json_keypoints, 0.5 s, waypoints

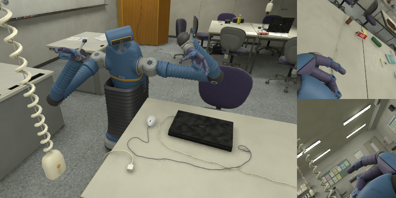R 753 34 1208, 63 77 10, 69 -62 37, 85, tips 15 -27 139, 15 111 142, 6 34 81, -9 31 71. L 613 648 1175, 98 0 -21, 10 -87 48, 85, tips 15 27 139, 15 -111 142, 6 -34 80, -9 -31 70. Camera 1554 717 1525, -82 -27 -51, -32 95 1
{"right": {"points": [677.4, -58.5, 1195.5, 716.7, 66.1, 1188.2, 789.3, 1.6, 1226.9], "thumb": [15.0, -27.0, 138.7], "index": [15.0, 110.9, 142.2], "middle": [6.2, 34.2, 80.6], "ring": [-8.6, 31.2, 70.7]}, "left": {"points": [495.6, 647.6, 1199.8, 618.2, 601.8, 1199.6, 607.7, 693.2, 1149.8], "thumb": [15.0, 27.0, 138.7], "index": [15.0, -111.0, 142.1], "middle": [6.5, -34.1, 80.4], "ring": [-8.7, -31.3, 70.4]}}

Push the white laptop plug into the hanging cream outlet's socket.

{"right": {"points": [677.4, -59.0, 1196.1, 716.7, 65.7, 1188.9, 789.5, 0.9, 1227.8], "index": [15.8, 110.8, 142.2], "middle": [6.2, 34.2, 80.4], "ring": [-8.9, 31.4, 71.0]}, "left": {"points": [611.3, 556.0, 1143.6, 722.4, 508.7, 1093.2, 717.3, 612.9, 1092.3], "thumb": [15.1, 26.8, 138.8], "index": [15.4, -111.0, 142.1], "middle": [6.5, -34.0, 80.4], "ring": [-8.7, -31.3, 70.3]}}
